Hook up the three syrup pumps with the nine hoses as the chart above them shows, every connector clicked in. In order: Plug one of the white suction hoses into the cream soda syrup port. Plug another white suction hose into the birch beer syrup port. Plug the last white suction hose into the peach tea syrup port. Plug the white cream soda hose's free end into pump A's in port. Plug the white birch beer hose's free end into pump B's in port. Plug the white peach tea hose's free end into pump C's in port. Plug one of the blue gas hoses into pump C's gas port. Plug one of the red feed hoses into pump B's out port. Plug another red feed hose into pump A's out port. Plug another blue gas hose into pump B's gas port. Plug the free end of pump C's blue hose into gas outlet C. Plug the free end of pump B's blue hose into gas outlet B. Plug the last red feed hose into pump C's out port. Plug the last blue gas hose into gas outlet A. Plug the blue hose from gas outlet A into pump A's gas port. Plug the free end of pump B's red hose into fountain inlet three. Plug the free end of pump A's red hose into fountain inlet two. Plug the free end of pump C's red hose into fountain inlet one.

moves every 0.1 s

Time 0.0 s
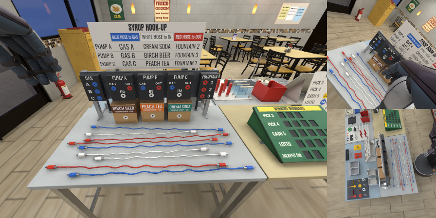C536 R455517283500600500478500598080t513490603i518589604m503590605r489590602l476588586e528481255 E487536

R499500500
R499498500
R499492500e500491500
R500483500e500482500
R500475500e500477500
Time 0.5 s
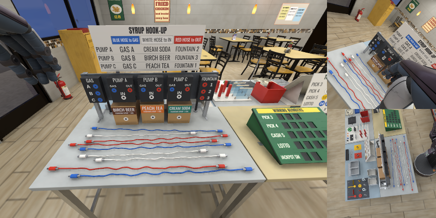C536 R455517283500600500478500598080t513490603i518589604m503590605r489590602l476588586e528482255 E487536

R500472500e499478500
R499474500e499478499
R499477500e499478499
R499479499e500478500
R499479499e500478501
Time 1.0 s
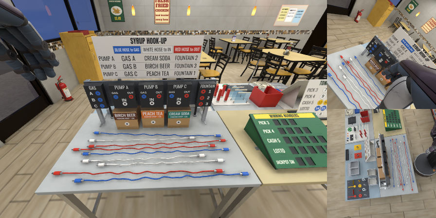C536 R455516283500600500478500598080t513490603i518589604m503590605r489590602l476588586e528482255 E487536

R499481500e500478501
R499486501e501479501
hold
hold
hold
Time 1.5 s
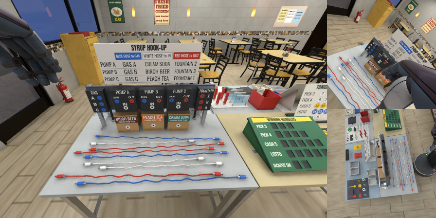C536 R455518283500600500478500598080t513490603i518589604m503590605r489590602l476588586e528481255 E487536

hold
hold
B501501500
B506506499
R499500500 B514516498
B524526497
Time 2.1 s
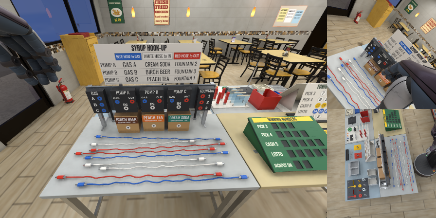C536 R455517283499600500478500598080t513490603i518589604m503590605r489590602l476588586e526481256 E487536

B532534496
B538541495
B542546494
B545549493
B545548493
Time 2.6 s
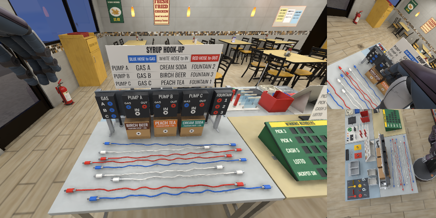C536 R455517283500600500478500598080t513490603i518589604m503590605r489590602l476588586e528481255 E487536

B542545494
B538541495
B531534496
B524526497
B515517498
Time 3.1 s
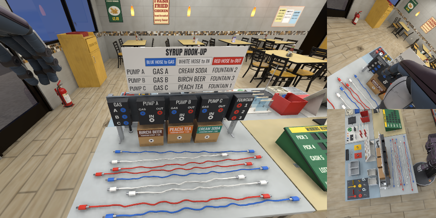C536 R455518283500600500478500598080t513490603i518589604m503590605r489590602l476588586e528481255 E487536

hold
hold
hold
hold
hold
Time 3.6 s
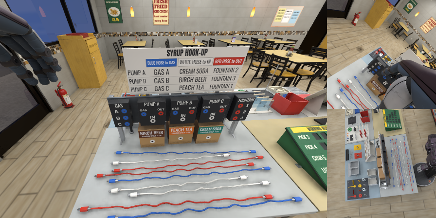C536 R455517283500600500478500598080t513490603i518589604m503590605r489590602l476588586e528481256 E487536

hold
hold
hold
hold
hold
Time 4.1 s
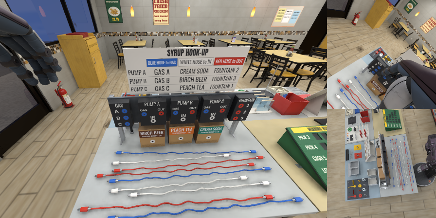C536 R455517283500600500478500598080t513490603i518589604m503590605r489590602l476588586e528481255 E487536

Ri501500500r500491501l500498501
Rm501500500r500464495l502480506
Ri502500500m502500500r502447473l505455497
Rr502458456l506449473
Rl503469461
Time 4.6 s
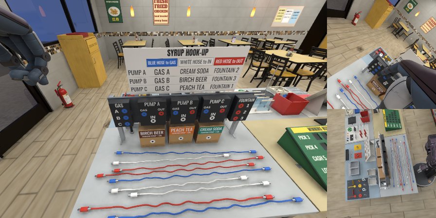C536 R455517283500600500478500598080t513490603i520589604m505590605r491536576l481542582e528481255 E487536

Rl502491469
Rl500500489
Rr500500496l501500496
R499501500r500501497
R497503499498499501500
R494506498496499503500r500500499
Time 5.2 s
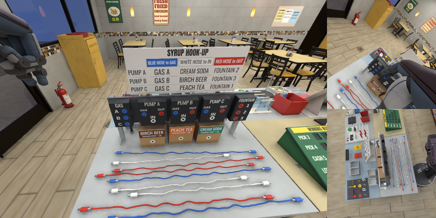C536 R455518283499600499478501597080t513489603i520589604m505590605r491534556l482532551e528481256 E487536

R490510498493498504500
R487513496489497506500
R483517494485497508500
R481519491482497511500e500509529
R479520487479497512500e500512535
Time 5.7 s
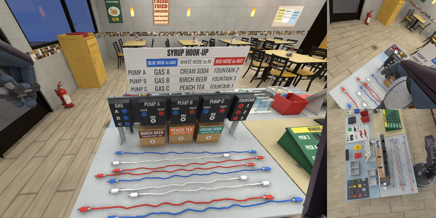C536 R449524280490598482473515595080t513489603i520589604m505590605r491534556l482532551e528483265 E487536

R478519484475497514500e500515538
R477516482471499515500e500519540
R477512479467500516500e501524543
R478507477463502517500e501529546
R480501478459503517500e502534547
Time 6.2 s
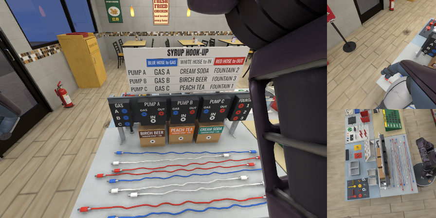C536 R436531268466567434462554575080t513489603i520589604m505590605r491534556l482532550e528493285 E487536

R483494481456505516500e502540546
R485486486452508515500e503546546
R489480494449509514500e504551543
R493476505446510512500e506557540
R496474517443512510500e507564537
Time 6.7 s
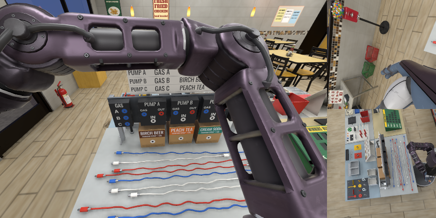C536 R428521262447489416450584520080t513489603i520589604m505590605r491534556l482532550e529516306 E487536

R500475530441513508500
R504480542439513507500
R508489553439512506500
R512500563438512504500
R516513570438512503500
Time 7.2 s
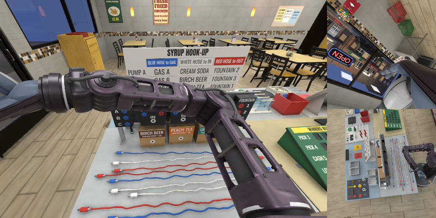C536 R431511287439423482438561450080t513489603i520589604m505590605r491534556l482532550e535551318 E487536

R520526573438512502500
R523540572439512502500e516574489
R526553567441512501500e519569483
R529564560443512501500e520564477
R532574551444512501500e520560472
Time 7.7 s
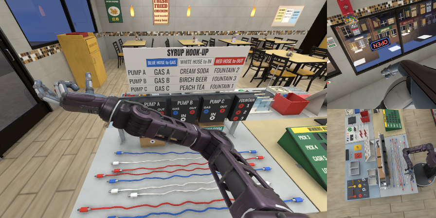C536 R443534325446451569424493435080t513489603i520589604m505590605r491534556l482532550e544586312 E487536

R534579542446512501500
R535583533448512502500
R536582524450512502500
R536579515453513503500
R536576507456513503500
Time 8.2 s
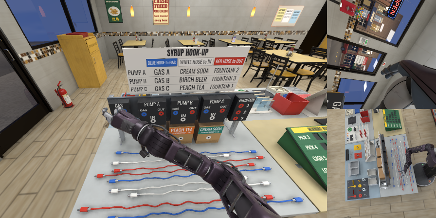C536 R460572341462517591416452474080t513489603i520589604m505590605r491534556l482532550e554609295 E487536

R535572500459513503500
R532564495464512502500e513523467
R529556490468511502500e511520469
R526549488472510501500e510515472
R523540487477509501500
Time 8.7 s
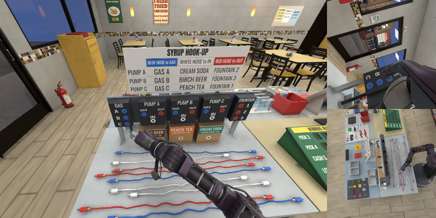C536 R479609339477572565420448529080t513489603i520589604m505590605r491534556l482532550e561620279 E487536

R520533488481508500500
R515526489485507500500
R510518492489505500500
R506510494494503500500
R502504497
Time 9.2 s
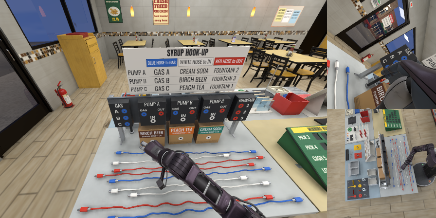C536 R486622333482586548425457549080t513489603i520589604m505590605r491534556l482532550e565622272 E487536

hold
R499500500500500499500
hold
hold
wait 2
R498500499
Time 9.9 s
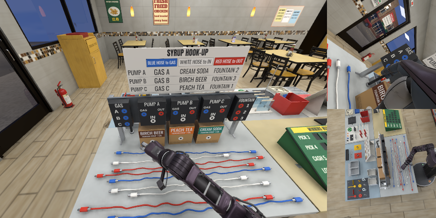C536 R487622333483586548424457550080t513489603i520589604m505590605r491534556l482532550e565622272 E487536

hold
hold
R499499499
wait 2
E502505
E507522
E514544
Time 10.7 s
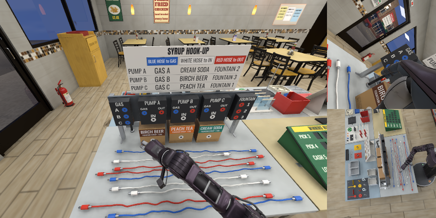C537 R487621333483586548425457550080t513489603i520589604m505590605r491534556l482532550e565622272 E488537

E517555
E514545
hold
hold
hold
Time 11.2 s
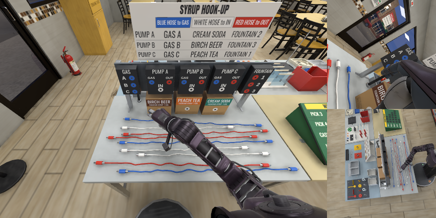C548 R494617336486586549428457555080t513489603i520589604m505590605r491534556l482532550e567618270 E491548

hold
hold
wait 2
B499493500
B498480500
B497466499
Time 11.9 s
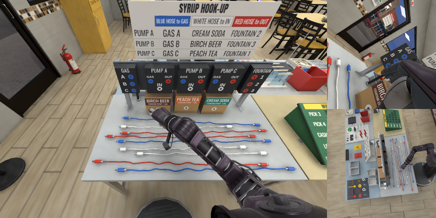C549 R495617337487586549428458555080t513489603i520589604m505590605r491534556l482532550e568618270 E491549

B496458499
B496459499
B497469500
B499484500
hold
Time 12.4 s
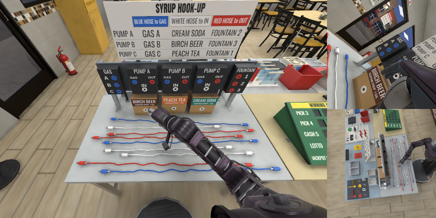C549 R493617336486586549428457555080t513489603i520589604m505590605r491534556l482532550e565618270 E491549

hold
hold
hold
hold
hold
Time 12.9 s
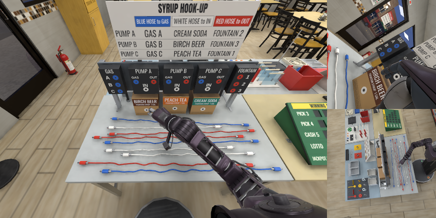C549 R494617337486586549428457555080t513489603i520589604m505590605r491534556l482532550e567618270 E491549

hold
R511506502499504499500t500504501i500495501m500495500
R526512505498508498500t500512501i500485501m500488500
R541518506498511497500m500488500
R550521506497513497500t500512500i500489500m500488500
